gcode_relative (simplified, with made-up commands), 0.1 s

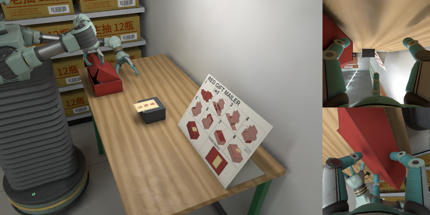R 469 -9 169, 21 0 -98, -48 87 -10, 73, tips 0 -45 146, 37 22 146, -39 23 146. L 655 -28 64, 14 -81 -57, 81 43 -41, 132, tips 0 74 146, 64 -36 146, -65 -37 146. Base. Camera 258 -1447 828, 33 75 -58, 92 -40 0

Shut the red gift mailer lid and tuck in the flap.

T1 G91 G1 X-0.8 Y-0.4 Z-9.4 A-0.5 B-1.0 C0.0 S71.0
T1 M100 (index) 0.1 0.4 1.1
T2 G91 G1 X0.0 Y0.0 Z0.0 A0.0 B0.0 C0.0 S133.9
T2 M100 (index) 1.3 -0.3 -0.1
